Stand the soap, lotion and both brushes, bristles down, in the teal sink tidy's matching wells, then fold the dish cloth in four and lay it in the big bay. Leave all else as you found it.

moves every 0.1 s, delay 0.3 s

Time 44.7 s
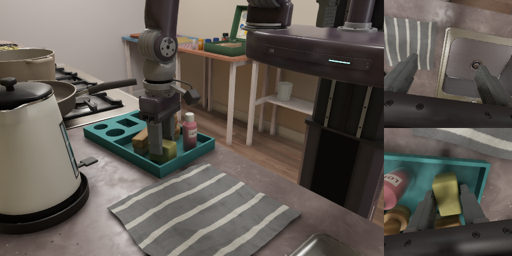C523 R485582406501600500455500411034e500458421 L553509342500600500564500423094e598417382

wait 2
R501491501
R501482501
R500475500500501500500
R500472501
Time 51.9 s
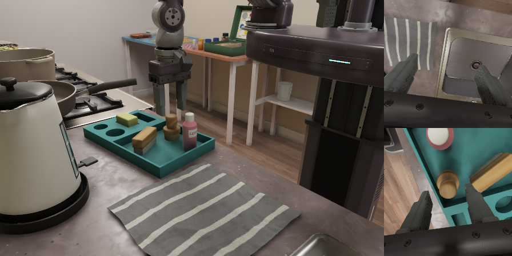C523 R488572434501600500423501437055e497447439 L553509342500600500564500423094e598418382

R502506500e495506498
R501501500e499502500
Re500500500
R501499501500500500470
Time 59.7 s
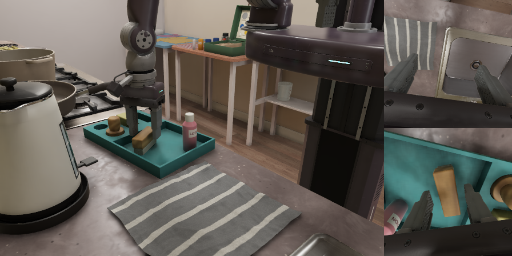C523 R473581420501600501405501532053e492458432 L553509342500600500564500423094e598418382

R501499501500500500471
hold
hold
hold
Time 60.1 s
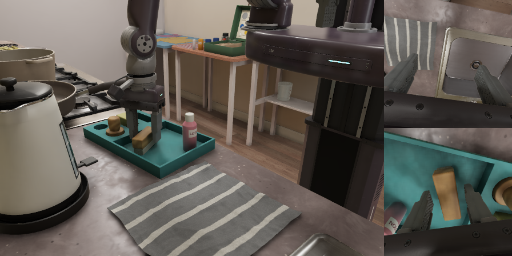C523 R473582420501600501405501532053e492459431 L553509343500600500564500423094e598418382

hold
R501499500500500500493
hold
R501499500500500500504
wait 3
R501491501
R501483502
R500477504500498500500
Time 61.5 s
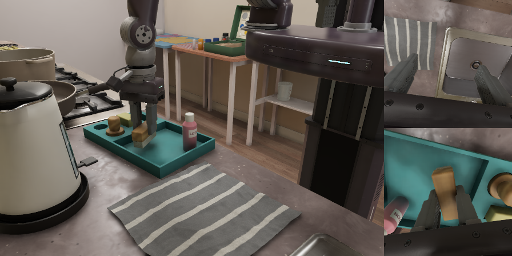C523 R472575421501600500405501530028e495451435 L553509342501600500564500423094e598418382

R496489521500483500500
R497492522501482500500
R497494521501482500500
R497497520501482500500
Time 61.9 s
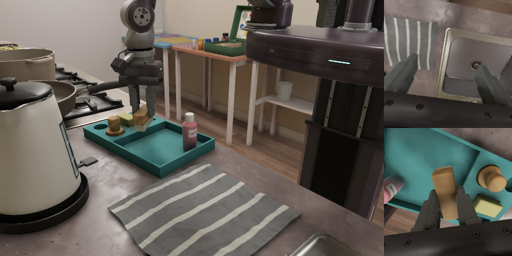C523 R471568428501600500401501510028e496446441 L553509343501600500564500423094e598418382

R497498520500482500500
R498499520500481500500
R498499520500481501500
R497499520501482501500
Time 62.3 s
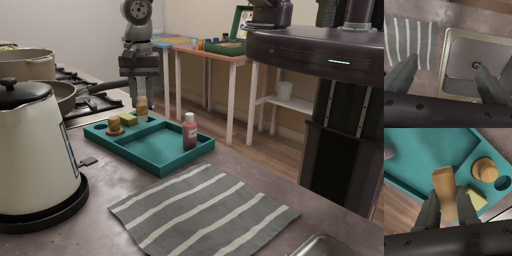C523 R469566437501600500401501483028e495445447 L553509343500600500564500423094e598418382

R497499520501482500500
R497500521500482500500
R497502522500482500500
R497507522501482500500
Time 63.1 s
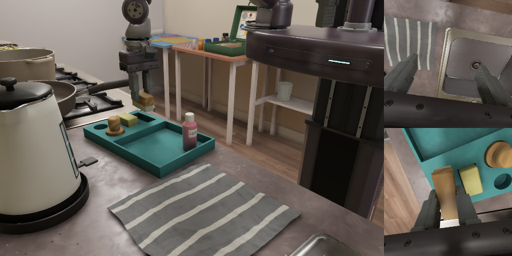C523 R466569454501600500425501433028e491447459 L553509343500600500564500423094e598418382

hold
R502499500500500500500
hold
R501499500
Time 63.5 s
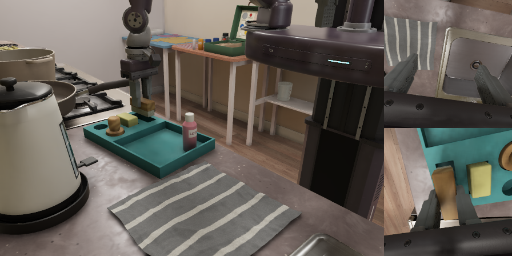C523 R465573457500600500433500426028e489450460 L553509343501600500564499423094e598418382

hold
R500503499501500500500
R500507499
R501508499
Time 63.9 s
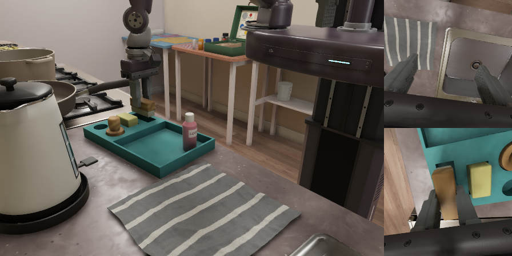C523 R465573457501600500433500426028e488450460 L553509343501600500564499423094e598418382

R501507500
R501509501
R501510501
R501510500
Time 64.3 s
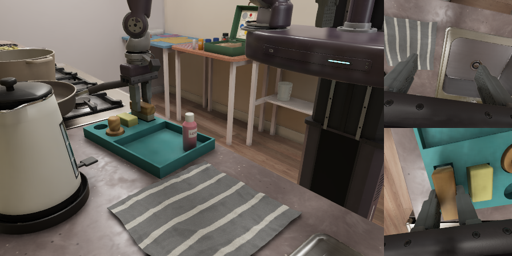C523 R465577457501600501433501426028e487453459 L553509343501600500564499423094e598418382

R501509500
hold
R502500500
R502499500
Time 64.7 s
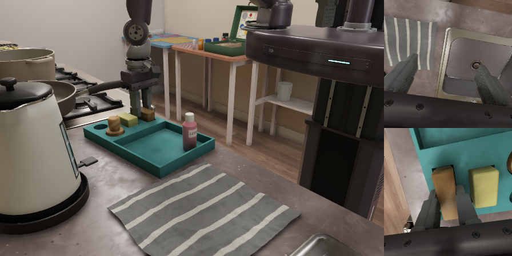C523 R465582457501600501433501426028e484457459 L553509343501600500564499423094e598418382

hold
R501499500500499500512
hold
hold
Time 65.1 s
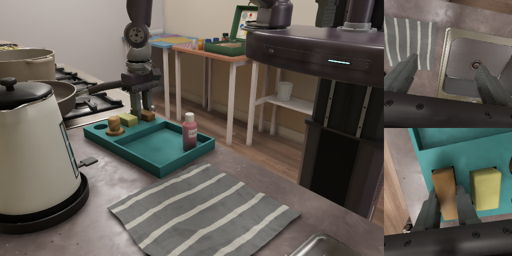C523 R465582457501600501433501426028e484458459 L553509343501600500564499423094e598418382

hold
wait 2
R501491500
R502482499
R507473494500497500500
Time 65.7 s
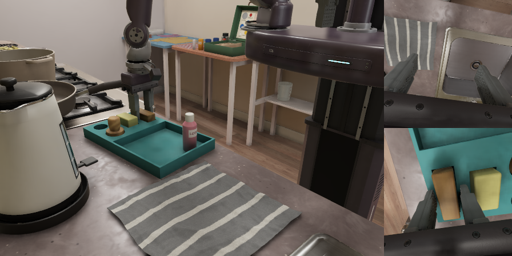C523 R465582457501600501434501425040e484458459 L553509343501600500564499423094e598418382

R512466488500493500500
R517461481500488500500
R521461476500484500518
R525470472500482499500
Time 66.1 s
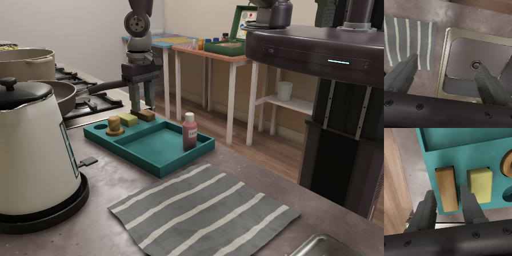C523 R467572454500600501438501422040e490448457 L553509343501600500564499423094e598418382

R528481468500481499500
R530491466499481499500
R531497465499481499500
R532501464499481499500
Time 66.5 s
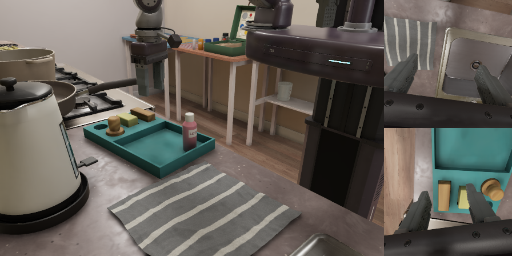C523 R477559443500600501459501409058e503437450 L553509343501600500564499423094e598418382

R533502463499482499500
R532503466499485499500
R528503470499489500500
R521503477499492500500
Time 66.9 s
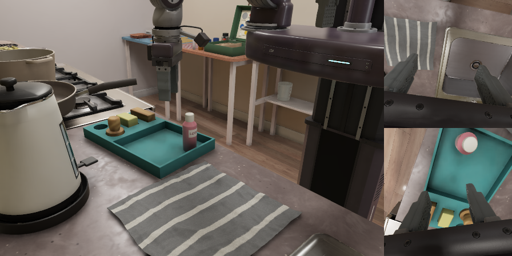C523 R490559428500600501486501401058e510435440 L553509342501600500564499423094e598418382

R514502485499495499500
R507501493
hold
R501500500
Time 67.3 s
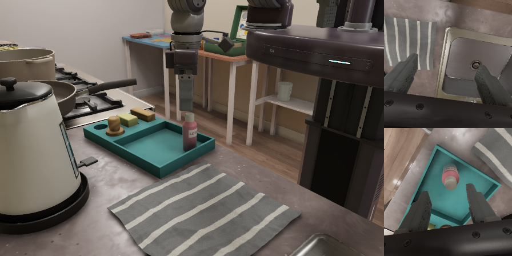C523 R500560418500600501499501400058e515436432 L553509342501600500564500423094e598418382

hold
R501500500
R501506501
R501514502
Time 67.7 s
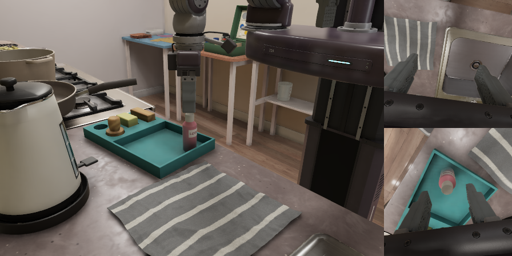C523 R500560417501600500499500400058e515436432 L553509342501600500564500423094e598418382

R501521502e487516489
R500525501e485520487
R500526501e486522487
R501525501
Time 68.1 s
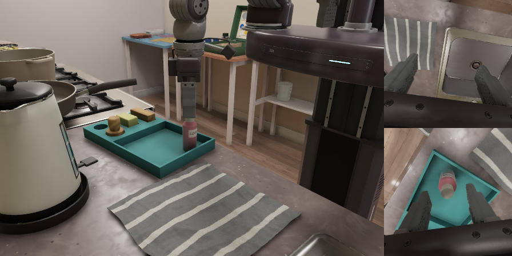C523 R500566417501600501499501400058e512441429 L553509342500600500564500423094e598417382

R501520501
R502514501
R501507501
hold
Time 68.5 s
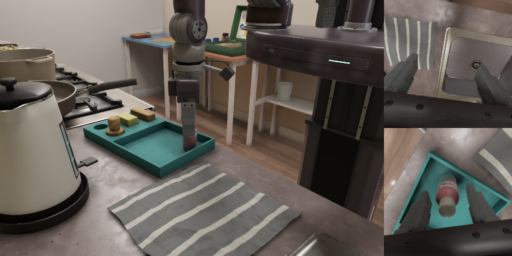C523 R500577417501600501499501400058e506450424 L553509342500600500564500423094e598417382

hold
R501499500500500500473
hold
hold
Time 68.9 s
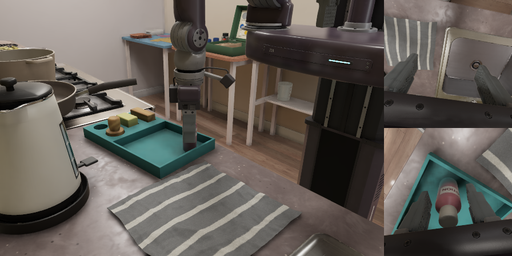C523 R500579418501600501499501400058e506452423 L553509342500600500564500423094e598417382

R500499501499500500495
hold
R501499501
R501499501500500500500
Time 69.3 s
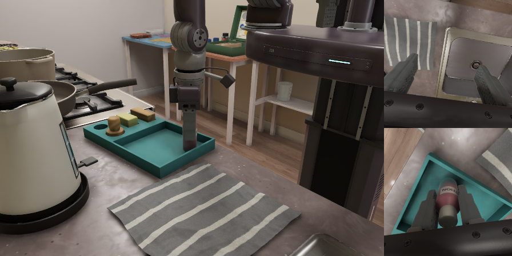C523 R500579417501600501499501400034e506452424 L553509342500600500564500423094e598417382

hold
hold
R501491500
R500482501e502483503 Le500501500
R493473504e502476511
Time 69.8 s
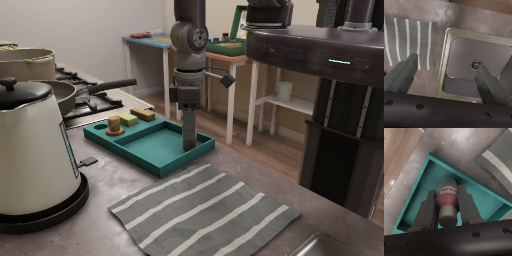C523 R500579418501600500499500400034e506452424 L553509342500600500564500423094e598417382

R484468507
R472466511
R463469516
R455478519
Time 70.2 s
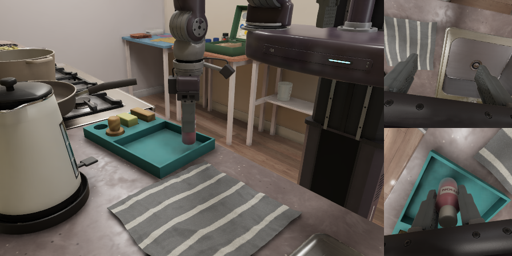C523 R498570418500600500499500400034e508443429 L553509342500600500564500423094e598417382

R451487520
R450494520
R450498520
R449500520
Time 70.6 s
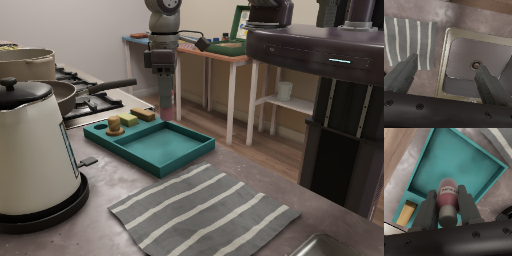C523 R481559424501600500499500400034e503438440 L553509343500600500564500423094e598417382

R449500521
R450501520
R453505519
R464517515
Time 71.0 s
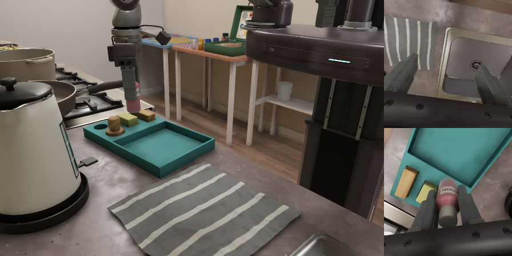C523 R459558432502600500499500400034e493444447 L553509342500600500564500423094e598417382

R477527510
R489526505
R497518501
R501509500
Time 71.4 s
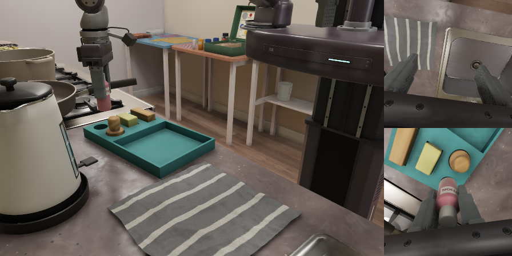C523 R441564439502600500499500400034e484455450 L553509343500600500564500423094e598417382

hold
hold
hold
R501503498501500500500
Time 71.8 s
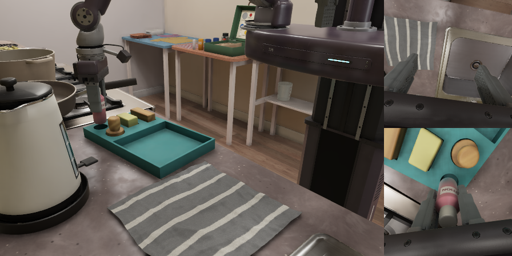C523 R439571440501600500499500400034e482459450 L553509343500600500564499423094e598417382

R501507497
R501508498
R501507499
R501508500
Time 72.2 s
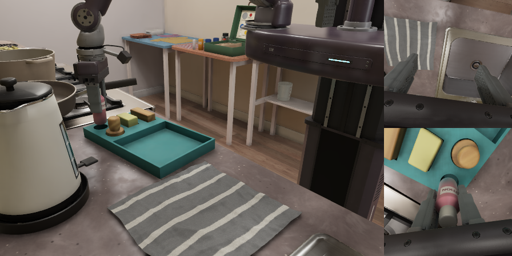C523 R439572439501600501499501400034e481461449 L553509343501600500564499423094e598417382

R502510501
R501510501500500501500
R501508500
R501504500
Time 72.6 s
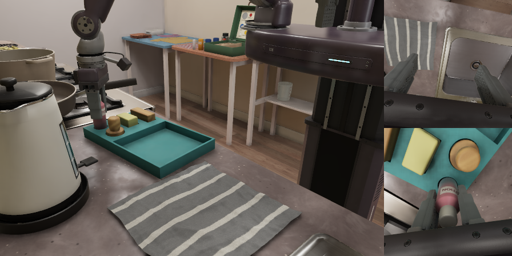C523 R439576439501600501499501400034e480464449 L553509343500600500564499423094e598417382

hold
R501499500
hold
R501500500500500500513
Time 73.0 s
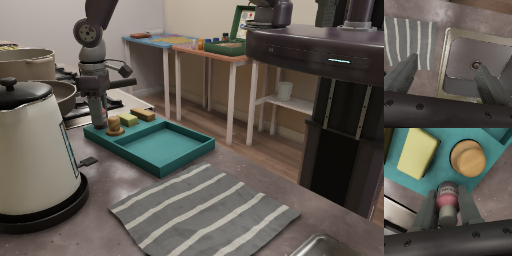C523 R439579439501600501499501400034e479466449 L553509343501600500564499423094e598417382

hold
R501499500
hold
hold
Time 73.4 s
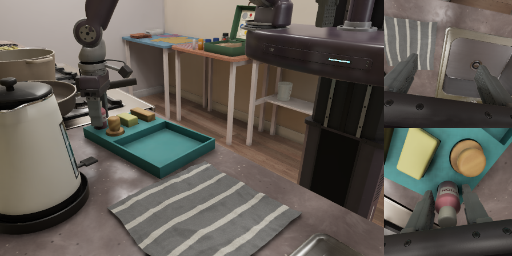C523 R439579439501600501499501400047e479466449 L553509343501600500564499423094e598417382

hold
R501491500 L500503502500500500460
R501483500 L499506503500500500460
R501474500 L498510505500500500460
R501468500 L497514507500500500474
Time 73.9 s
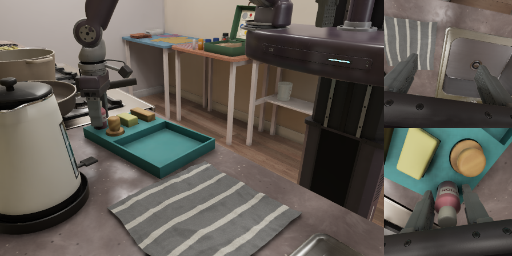C523 R439578439500600501499501400047e480465449 L553510343501600500564499423077e598417382

R502468500500499500500 L496518509
R502472499 L494521511
R505479492500498500500 L493524512500499501500
R509487482500497501500 L492525512
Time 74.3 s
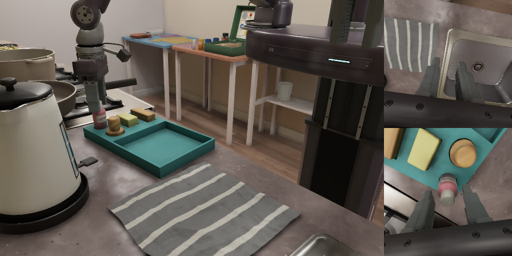C523 R439566439500600501499501400047e484456450 L551516346501600500564499423028e595419381

R515493469500495501500 L492525512
R519496460500494502500 L493525512
R522499455500493502500 L493525512
R523499452499491503482 L493525512500499501500
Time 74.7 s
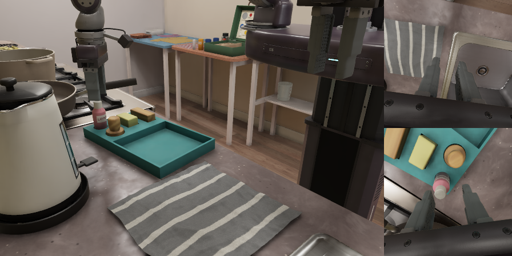C523 R442560431499600501504501400047e488451446 L547527351501600500564499423028e588422378

R523499452499490503500 L493525513
R522499452499490503500 L492525513
R522499451498489504500 L492526513
R522499451498488504500 L492525512500499501500
